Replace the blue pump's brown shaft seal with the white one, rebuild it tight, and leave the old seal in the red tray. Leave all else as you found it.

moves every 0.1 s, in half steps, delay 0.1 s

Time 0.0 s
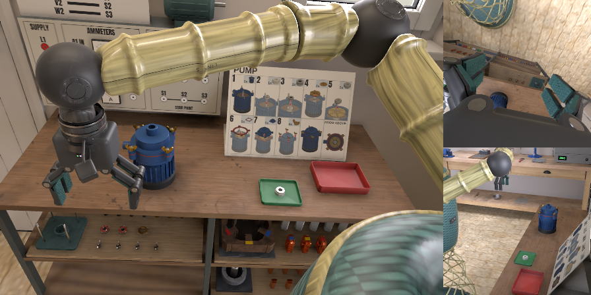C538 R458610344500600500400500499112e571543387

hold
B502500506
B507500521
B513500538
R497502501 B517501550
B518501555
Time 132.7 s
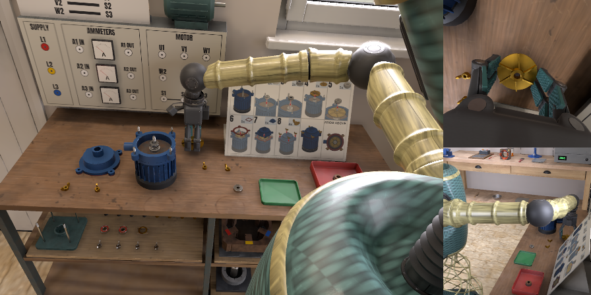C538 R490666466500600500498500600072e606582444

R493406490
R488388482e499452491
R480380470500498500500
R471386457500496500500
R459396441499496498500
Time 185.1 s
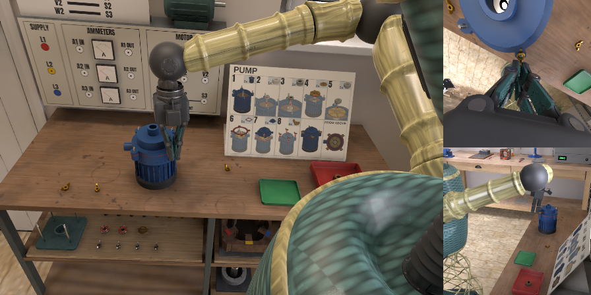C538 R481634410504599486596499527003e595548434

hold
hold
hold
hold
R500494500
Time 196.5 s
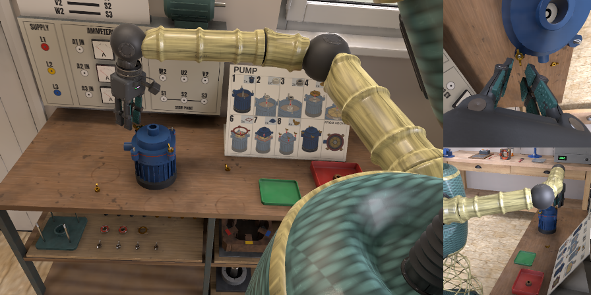C538 R445632442488599506456500410026e573576439

R525498536
R497500507
R469500473
R469500458e471504493
R490500464
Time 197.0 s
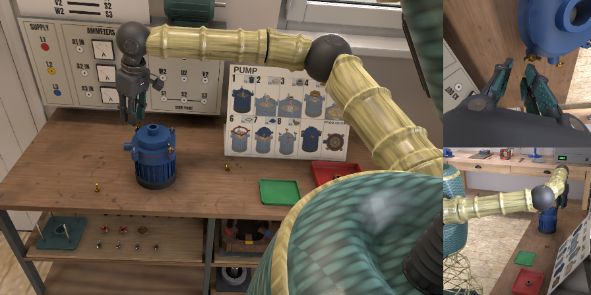C538 R446632445488599506455500410026e573576439

R525500476
R542498481
R515498494
R482498510
R475502510
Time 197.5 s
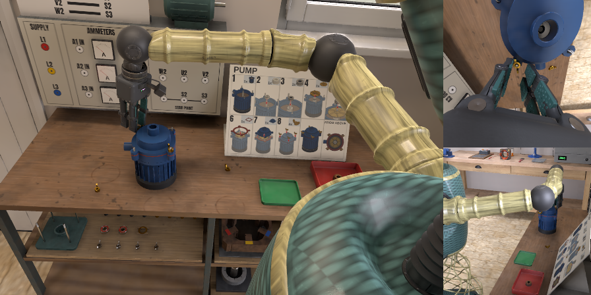C538 R449632439487599507455500410026e576576440

hold
R500498500
hold
R498500501
R502500513
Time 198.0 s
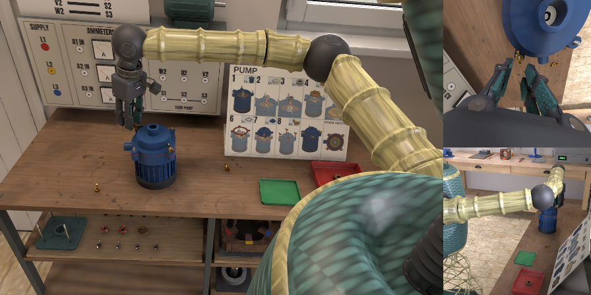C538 R446632441488599506455500410026e574577439

R508500529
R517500539
R522500536
R500500507
R470500474
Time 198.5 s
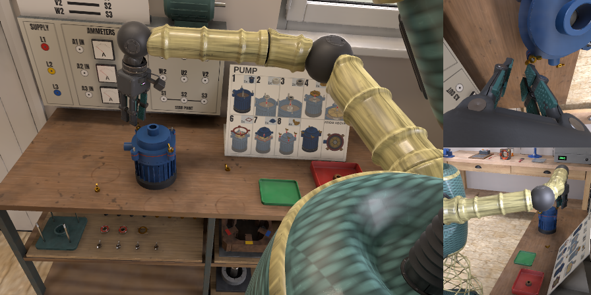C538 R448632447488599506455500410026e576577440

R466500458
R490500464
R528498474
R545498481
R513500494
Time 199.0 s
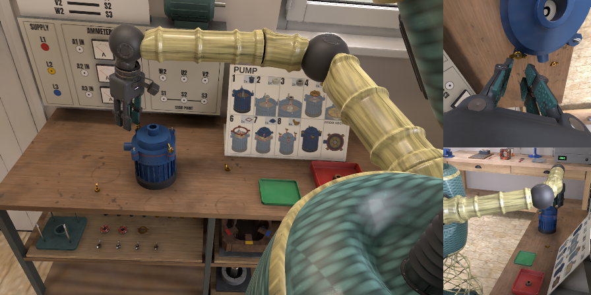C538 R446632440488599507455500410026e574576439

R474500511
R474502525
R501502533
R526500541
R528498537
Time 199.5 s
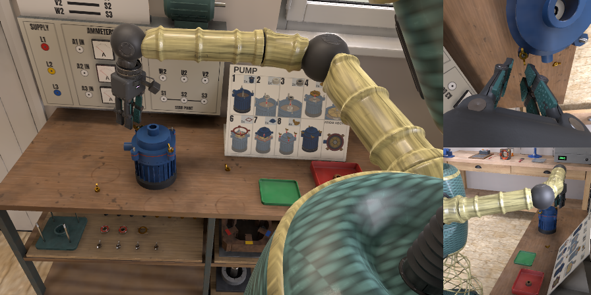C538 R446633444488599506456500410026e574576439

R497500507e498510501
R468500471e468504493
R466500458
R490496464
R526498475
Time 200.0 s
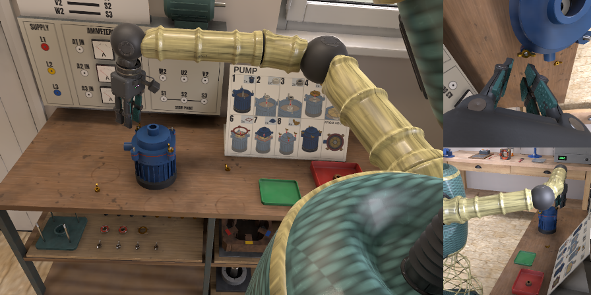C538 R444633443488599506456500410026e572577438

R545500481
R513500494
R475500510
R475502524
R501502533
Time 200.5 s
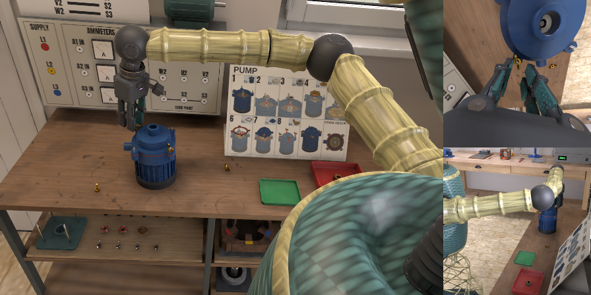C538 R446632440487599506456500410026e574576439

R526498541
R525498536
R497500507
R469500473
R467500459
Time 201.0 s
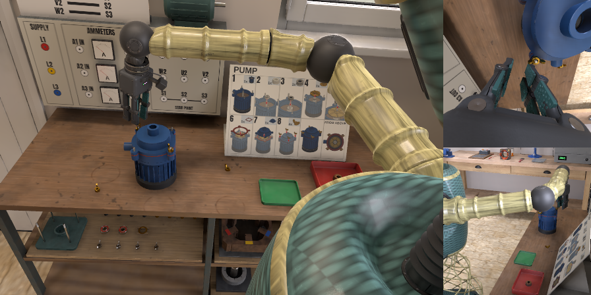C538 R448633448487599506455500411026e576577439

R490498464
R525498473
R545500481
R514500495e513510505
R476500511e476514497
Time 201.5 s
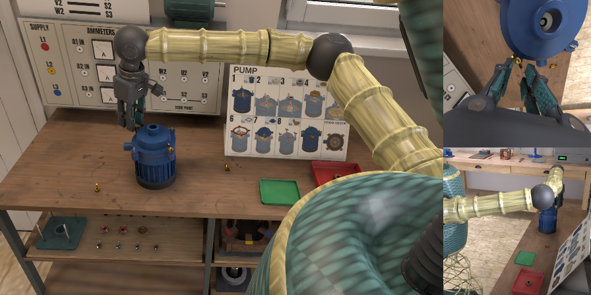C538 R449633439487599507455500410026e577575439

R471506518e472508495
R490508514500500500474e492504498
hold
R502500503
hold
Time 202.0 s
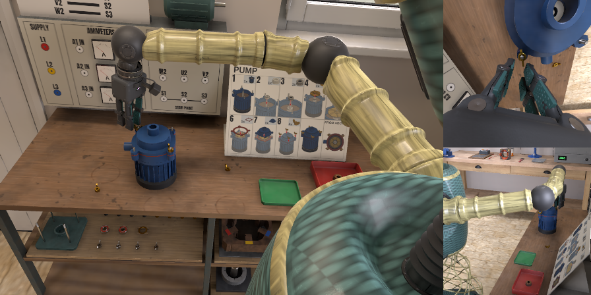C538 R446634442487599506455500410013e573578439

hold
hold
R498500501500504500500
R502500506500526500500
R505500511500550500500
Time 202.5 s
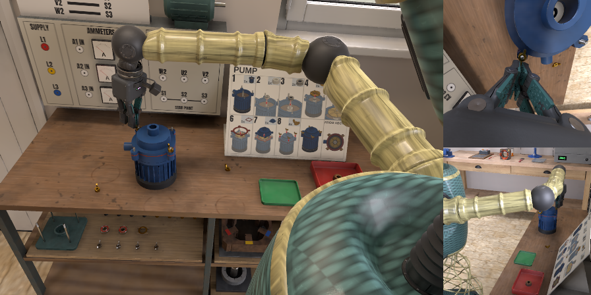C538 R446634442488599506455500411002e573578439

R509500513500564500500
R511500512502570499500
R512500511502568499500
R513500508500562500500
R512500506500550500500
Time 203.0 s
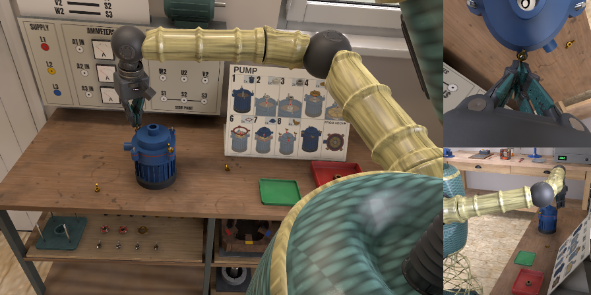C538 R448634445493599512415500448003e573573438

R509500503502536499500
R507500503502520499500
hold
hold
R503500501500500500520
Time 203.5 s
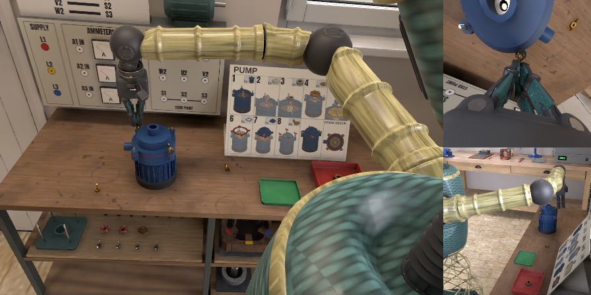C538 R449634446496599514404500473004e572571438

hold
R503500501
hold
R499498498
R500488500
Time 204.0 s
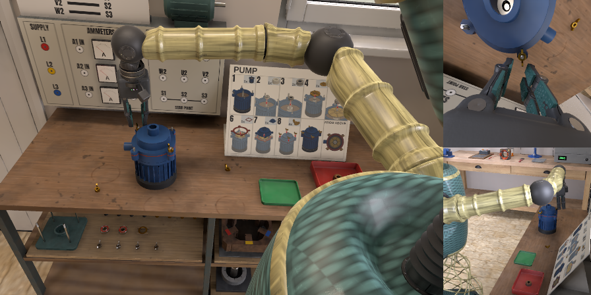C538 R450634446496599513404500473026e573571438

R498476497
R485458481e485486493
R470450463
R448474439
R431510421
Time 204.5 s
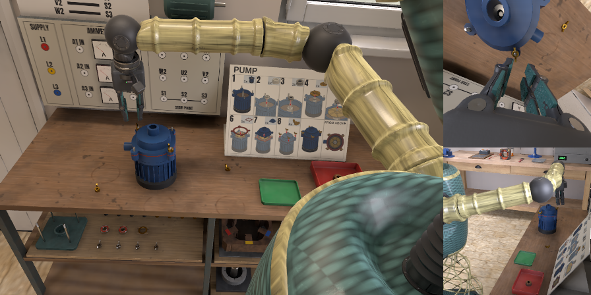C538 R447626442496599513404500473026e570568436

R428546421
R436568428
R447584437
R457594447
R468602461500498500500
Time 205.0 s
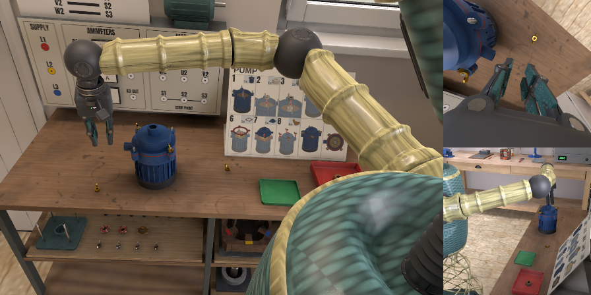C538 R430638423496599514404500473026e551573430

R477600474e473560497
R490582485
R497556495
R500526500
R500508500
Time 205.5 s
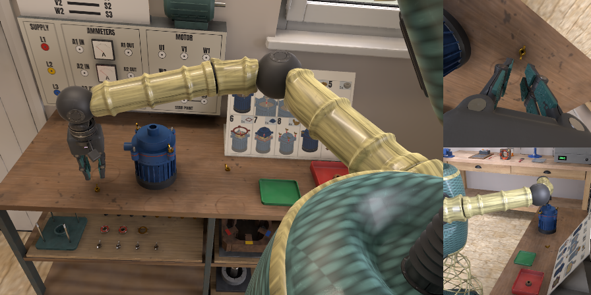C538 R424661416497599513404500472026e544585429

R500500500
hold
R500502500
R498510501
R498522501500498500500
R498528501
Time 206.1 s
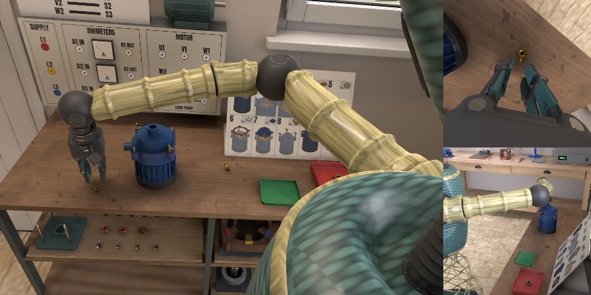C538 R424663416496599513404500472026e544586429

R500526500
R500516500
hold
hold
R500500500500500500474
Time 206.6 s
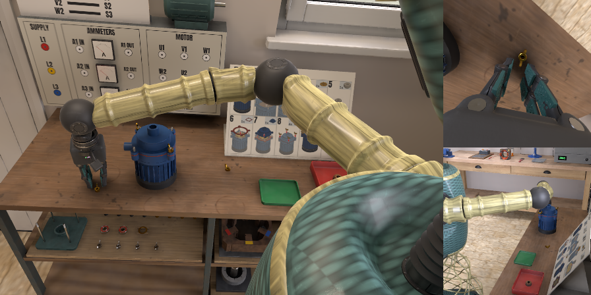C538 R424669417496599513404500471026e543589429

hold
hold
hold
R501496497
R501478497
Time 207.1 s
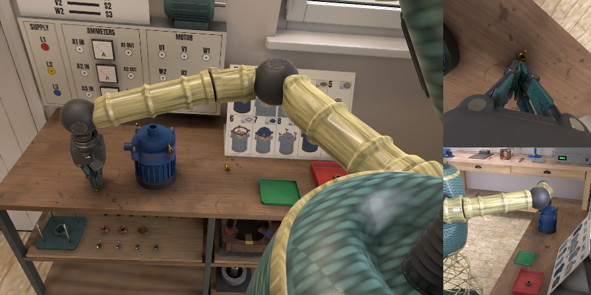C538 R424669417496599513404500471002e543589429

R500462500
R500470500
R500488500
hold
hold
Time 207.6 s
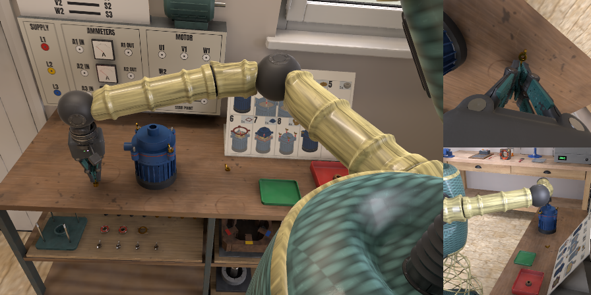C538 R424663416496599513404500471002e544586429

R500476500
R501448502500502500500
R509418506500504500500
R520400511500506500500
R531390520500512500500
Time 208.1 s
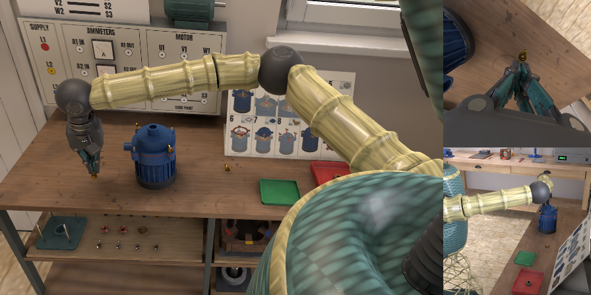C538 R425653417496599514404500473002e545580429

R544394525500518500500
R555402535500522500500e555454513
R567412541499526498500e563458515
R578426550499530498500
R586438555499534498500
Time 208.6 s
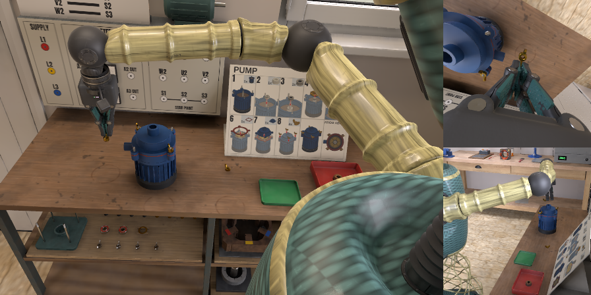C538 R438625425498599514401499489002e559566431

R593454558499536498500
R598470561499538498500
R600492565499540498500
R599510563499540498500e586508519
R589536555499534498500
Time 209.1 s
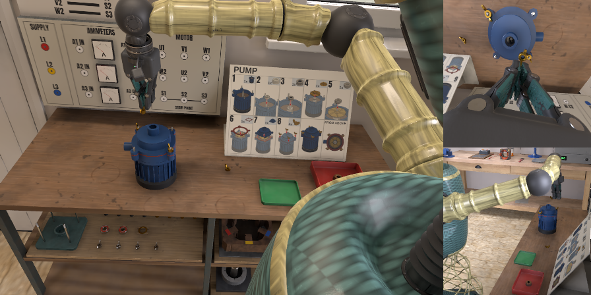C538 R463615441503599514403499524002e582558436

R573556547499528498500
R545558527499518498500
R518546512500508500500
R504526502502502499500
hold
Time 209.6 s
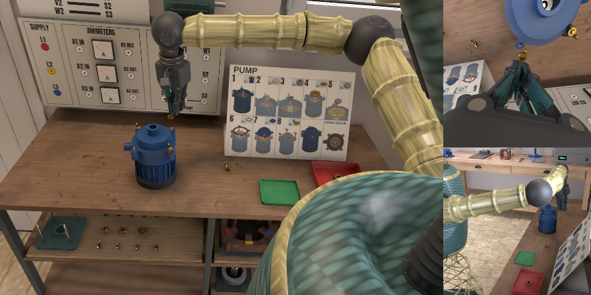C538 R479627451506599512410500544002e596564440

hold
hold
R501502487
R503506476
R504508481
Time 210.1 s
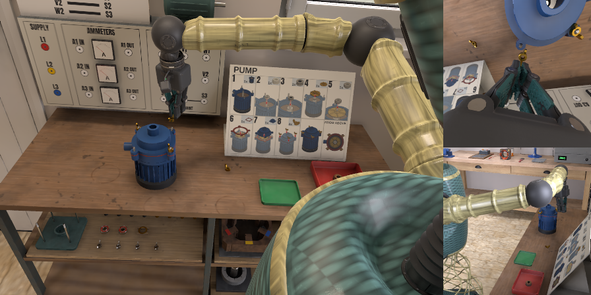C538 R479628451506599512410500544002e596564440

R503508491
R501510497
R500510500
R500510500
R500510500
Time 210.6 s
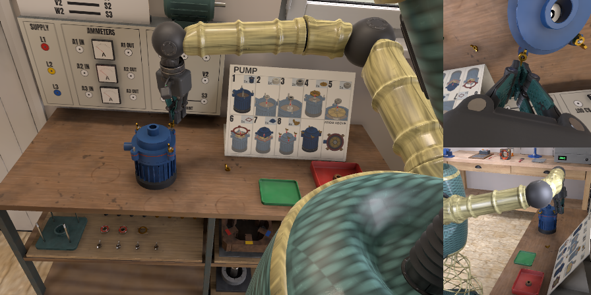C538 R480631448506599512410500544002e597565440

hold
hold
R499508498
R499512498500502500520
hold
R500512500
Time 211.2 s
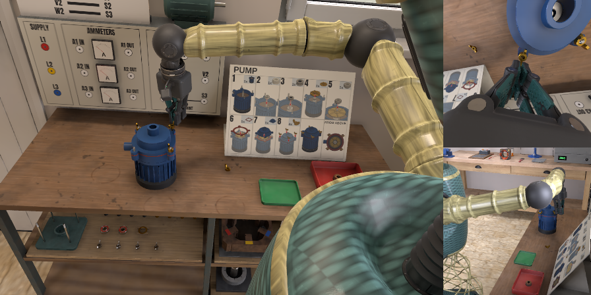C538 R480632448506599512411499545002e597566440

R500502500
hold
R507494495
R516490491
R530492480
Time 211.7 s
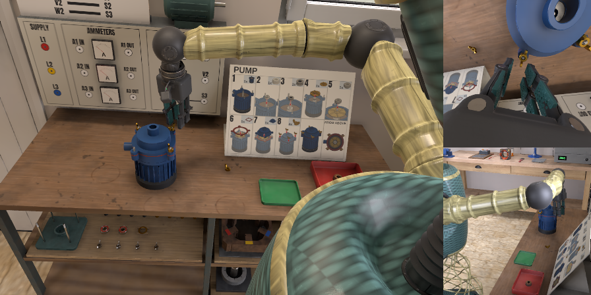C538 R480633448506599512411500545026e597566440

R535498476
R507500503
R473498531e472510502
R459500528
R464502508
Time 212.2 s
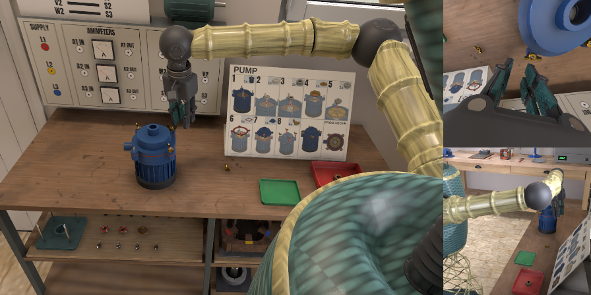C538 R483632448506599512411500545026e600566440

R473498475
R479498456
R493500486
R510500522
R529500524
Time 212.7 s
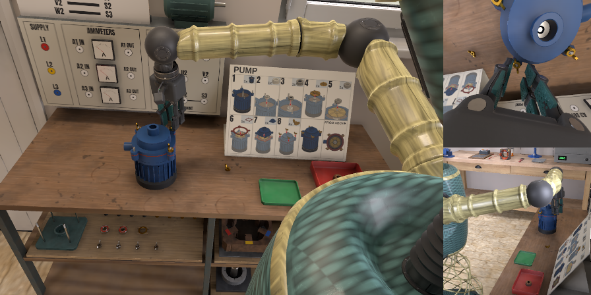C538 R476632445506599513411500545026e593566440

R536502499
R537498477
R535498473
R507500500
R474500533e472512502
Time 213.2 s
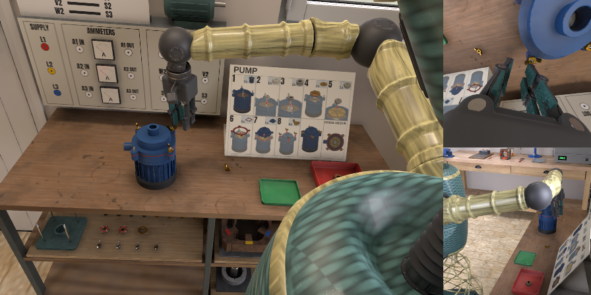C538 R485632444506599513411499545026e602565440

R458500531
R464502508
R474498472
R479498456
R493498486
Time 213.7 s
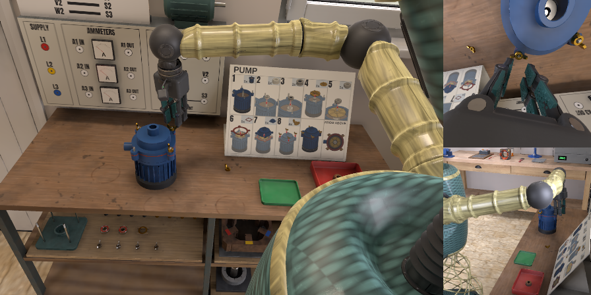C538 R478632447506599512411500545026e594566440

R511498524
R529500524
R536502499
R537500477
R535498473
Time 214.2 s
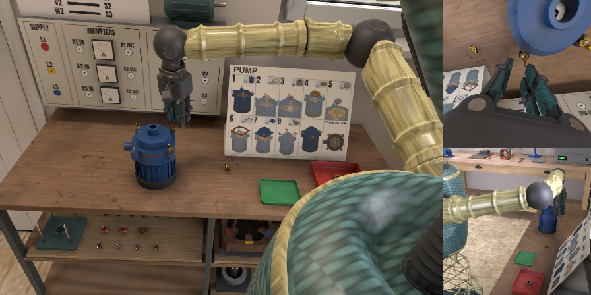C538 R481632447506599512411500545026e598566440

R506498501
R473498531
R459502528
R464502508e466508499
R474498476e473506499
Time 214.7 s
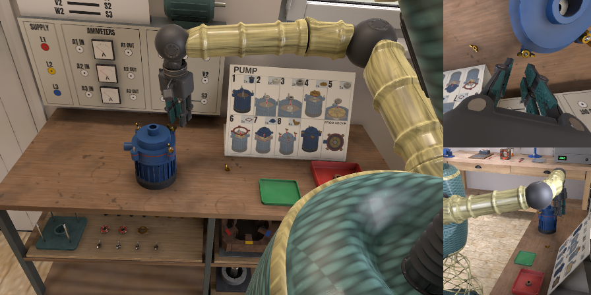C538 R480632449506599512411500545026e597566440

R481498458
R495500482
R509500516
R511498524
R507500510
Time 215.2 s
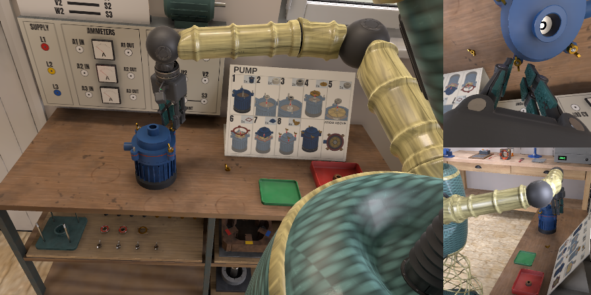C538 R477632446506599513411500545026e594566440

hold
hold
R513500498
R528502495
R539500483
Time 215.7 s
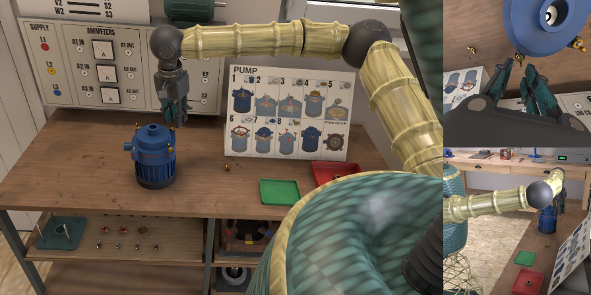C538 R479632447506599512411500545026e596566440

R538498474
R507498500
R473500531
R458502531
R464502508
